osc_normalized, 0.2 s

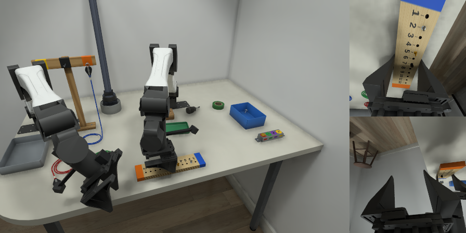R 586 -32 53, 28 62 -73, -96 25 -15, 75. L 482 170 19, 1 0 -100, 100 -3 1, 60. Camera 983 15 536, -81 27 -53, 31 95 0

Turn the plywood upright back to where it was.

[0.000, 0.000, 0.000, 0.000, 0.000, 0.000, -1.00, -0.019, 0.005, 0.036, 0.001, 0.028, 0.065, -0.32]
